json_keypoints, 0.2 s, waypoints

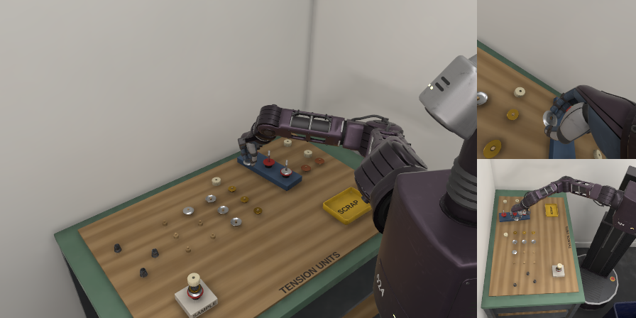R 238 -638 105, 1 1 -100, 29 -96 0, 21, tips 12 23 104, 20 57 105, 5 55 105, -8 35 47, -18 35 43. Base. Camera 377 370 837, -8 -81 -58, -99 12 -2
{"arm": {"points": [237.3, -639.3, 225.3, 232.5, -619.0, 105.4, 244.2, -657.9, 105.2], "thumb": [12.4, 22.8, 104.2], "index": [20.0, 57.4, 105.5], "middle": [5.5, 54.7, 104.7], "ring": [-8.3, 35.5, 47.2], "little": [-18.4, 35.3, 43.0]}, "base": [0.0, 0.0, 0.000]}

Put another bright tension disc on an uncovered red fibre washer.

{"arm": {"points": [197.1, -675.6, 234.7, 195.7, -662.6, 114.7, 199.4, -688.5, 114.7], "thumb": [14.1, 35.9, 100.5], "index": [19.3, 48.1, 103.2], "middle": [5.4, 49.9, 103.0], "ring": [-8.6, 35.3, 46.6], "little": [-18.1, 35.4, 43.0]}, "base": [-0.1, -0.1, 0.000]}
